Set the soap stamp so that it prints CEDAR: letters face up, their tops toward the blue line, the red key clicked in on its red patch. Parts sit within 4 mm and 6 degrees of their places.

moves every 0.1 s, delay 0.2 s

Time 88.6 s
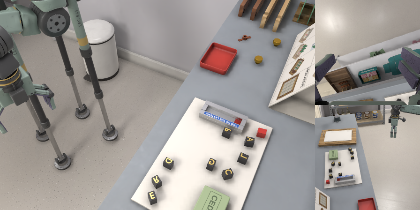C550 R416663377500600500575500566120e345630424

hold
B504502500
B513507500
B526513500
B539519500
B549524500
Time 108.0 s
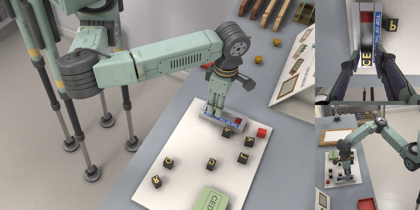C550 R546677400501600501455501411032e457626380

R459499452500454501500
R454500448499448501500
R455501448499447500500
R455502448500447500500
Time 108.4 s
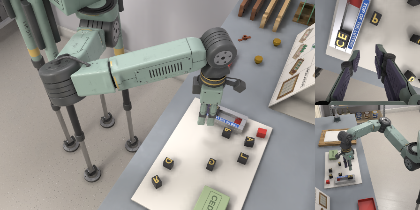C550 R532675384500600501509501400032e441634378

R459506453500452501500e468505507
R464510459499458501500e470483513
R475510472499471501500e479479512
R488508486500485500500e490487507
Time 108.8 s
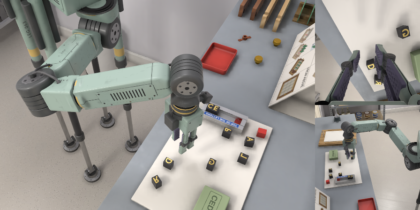C550 R514677363500600501573501431032e426637381

R496505494500494500500
hold
hold
hold
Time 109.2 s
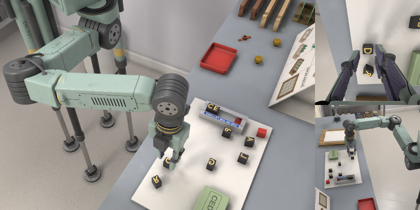C550 R508679357500600501585501448032e424634383

R501508500500499500500
R501514500
R501514500
R500509500
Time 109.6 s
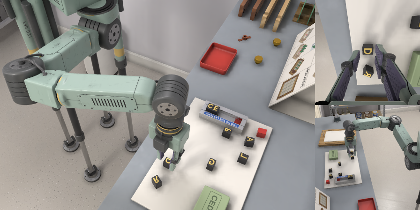C550 R509682357500600501586501448032e423635382

R500505500
hold
hold
R500500500500500500487
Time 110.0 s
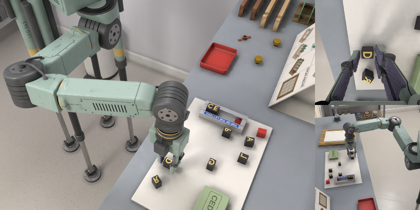C550 R509685357500600501586501448032e423636382

hold
hold
hold
hold
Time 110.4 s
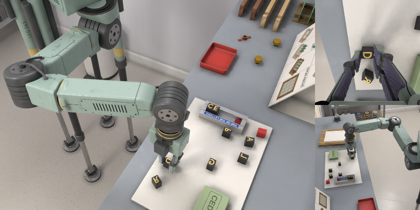C550 R509685357500600501586501448024e423636382

hold
R500491500
R500481501
R501472502499498500500
R505471505500495500500
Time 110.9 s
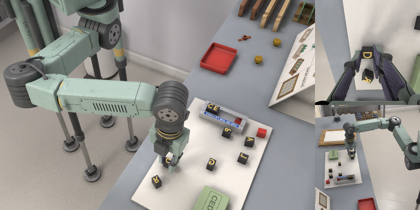C550 R509682357500600501586501448023e424635383

R514479514500485500500
R525490524500473500500
R535497534500462500500
R541500540500456500500
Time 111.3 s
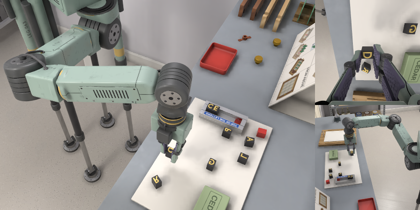C550 R513673361500600500593500462023e428631382

R543501543500453500500
R543500543500452500500e539493496
R544500543500452500500e541489499
R543501542500453499500e544496499
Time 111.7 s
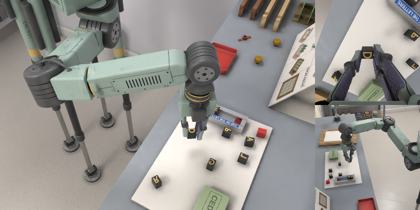C550 R530672378499600500597501525023e444632379

R538504538501458499500
R532505532501464500500
R521505521500476500500
R510504510500489499500
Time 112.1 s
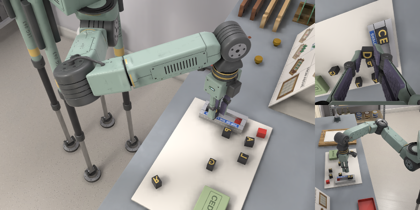C550 R547673395500600500562500579023e462632378

R503502503500496499500
hold
hold
hold
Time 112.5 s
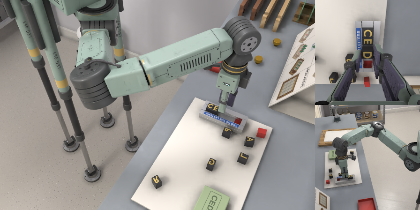C550 R551675399500600499547500588023e465633379

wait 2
R500501500
R500502500
R500504500
R500505500
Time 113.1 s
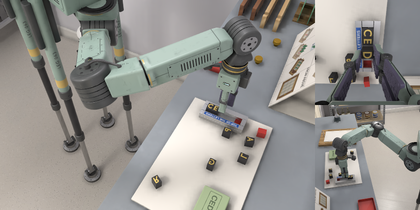C550 R551675399500600499548501588023e465633378

R500505500
R499505500
R499506501
R499506501
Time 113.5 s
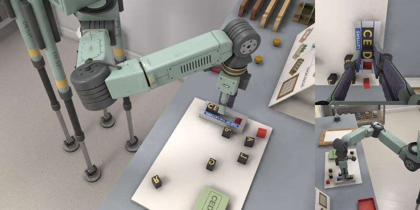C550 R551677399500600499548501588023e465634378

R500506500
R500505500
R500506500
R500506500
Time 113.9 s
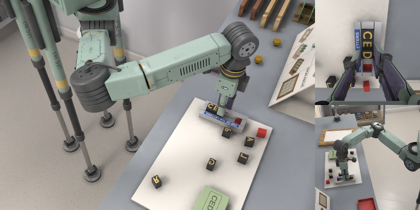C550 R551679399500600499548501588023e465635378

R500506500
R499504500
hold
hold
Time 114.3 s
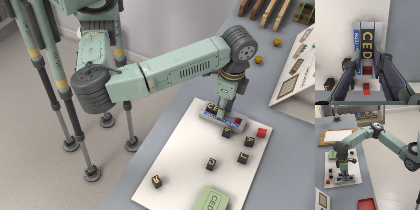C550 R551682399500600499548501588023e464636377

R500501500500500500510
R500501500500500500508
hold
hold
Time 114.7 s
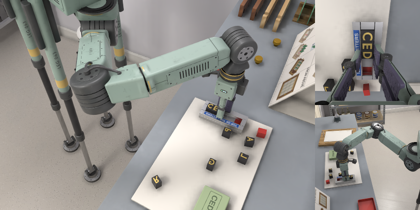C550 R550682399500600499548500588025e464636377

hold
hold
R500495500
R500489499
R502484497500504500500
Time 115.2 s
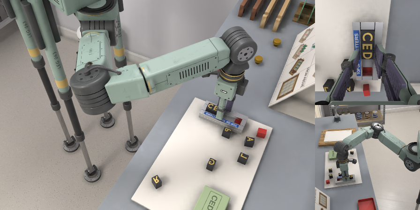C550 R550682399500600499548500588032e464636378

R504483495500509500500
R510488488500520500500
R515495481500531500500
R519499475500540500500
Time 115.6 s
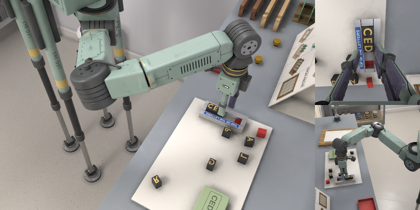C550 R552675397500600499560500580032e466632379

R521500473500544500500
R522500471500547499500
R521502472500546499500
R519506475500541500500
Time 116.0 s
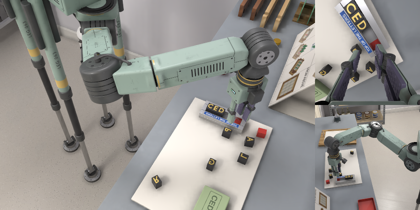C550 R561675386500600500595500530032e472629381

R516510479500534500500
R511510486499523499500
R505508493499511499500
R502505498499504500500
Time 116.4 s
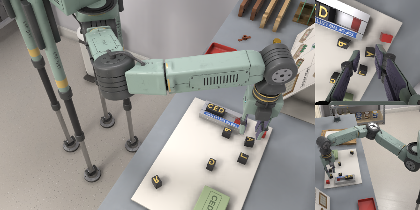C550 R568678377500600501598500481032e478630382

hold
hold
hold
hold
